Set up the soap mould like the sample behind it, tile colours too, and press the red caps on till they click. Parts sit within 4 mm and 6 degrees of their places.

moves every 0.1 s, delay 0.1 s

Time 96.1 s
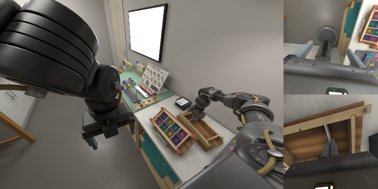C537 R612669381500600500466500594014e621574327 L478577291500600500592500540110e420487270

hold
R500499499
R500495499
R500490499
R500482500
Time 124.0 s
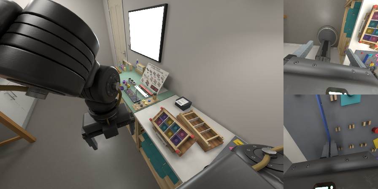C537 R641663274500600500585500553002e650532261 L478578291500600500592500540110e420487270

R488471548500504500500
R487476551500504500500e496491516
R487480552500503500500e498498517
R486482553500503500500
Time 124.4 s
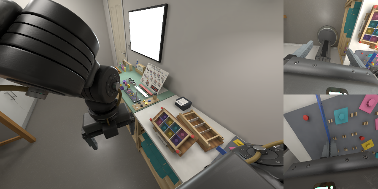C537 R637654290500600500587500549002e648527266 L478577291500600500592500540110e420487270

R486484554500504500500
R486487554500504500500
R486491555501504500500
R486494556501503500500
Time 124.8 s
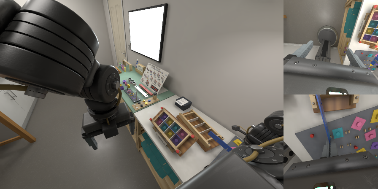C537 R632647313500600500590500544002e648531276 L478577291500600500592500540110e421487270

R486498556500503500500
R486500556500504500500
R486504555500504500500
R486506555501504500500
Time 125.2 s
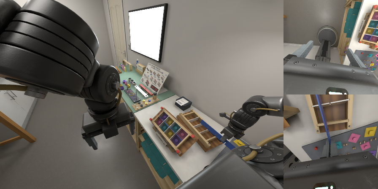C537 R627647334500600500592500540002e646541289 L478577291500600500592500540110e420487270

R486509554501503500500
R487511551500503499500
R489515541500503499500
R492517529
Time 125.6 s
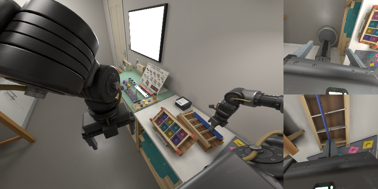C537 R622651352500600499593501536002e642556303 L478577291500600500592500540110e420487270

R496515515
R499511505
hold
R500502499
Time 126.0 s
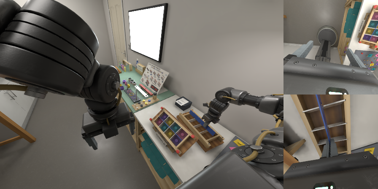C537 R621656357500600500594500535002e640561306 L478577291500600500592500540110e420487270

hold
hold
R500500500
hold
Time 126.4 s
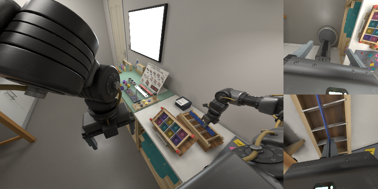C537 R621657357500600500594500535002e640561306 L478577291500600500592500540110e420487270

R500502499
R500503499500501500500
R500504499
R500504500
